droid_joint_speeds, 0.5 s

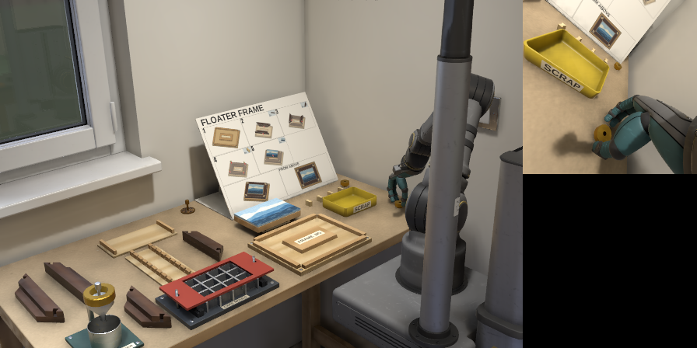R joints 80 33 36 108 -7 17 -27, 398 -315 21, -10 4 -99, 93 -34 -10, 36, tips 12 15 104, 18 64 105, 4 64 105. Torso joints 523. Base. Camera -613 993 749, 73 -58 -36, -64 -77 -4

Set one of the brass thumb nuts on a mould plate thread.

[0.00, 0.00, 0.00, 0.00, 0.00, 0.00, 0.00, 0.67, 0.001, 0.010, 0.000, 0.000, -0.011, 0.000, 0.000, -0.007, -0.001, 0.000, 0.000, 0.000, 0.000]
